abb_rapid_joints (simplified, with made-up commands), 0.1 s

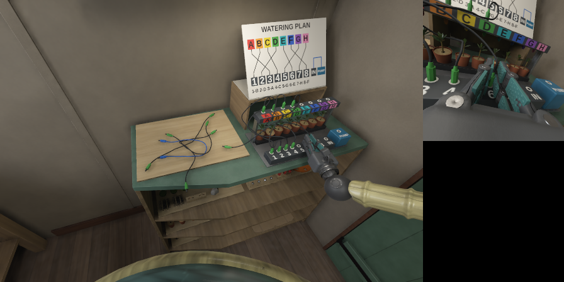R joints 90 65 57 119 -45 50 128, 784 -280 949, 96 27 0, 27 -96 1, 11. Torso joints 665. Base. Camera 131 15 1517, 70 14 -70, 20 -98 0
MoveAbsJ [89.5,65.0,57.0,119.3,-45.2,50.3,128.3], v10, fine, tool0;
g_MoveTo 11.1;
Set_torso [664.8];
Set_base [0.0,0.0,0.0];

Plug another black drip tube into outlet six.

MoveAbsJ [89.6,65.1,57.0,119.4,-45.1,50.3,128.2], v20, fine, tool0;
g_MoveTo 20.6;
Set_base [-0.1,0.0,0.0];
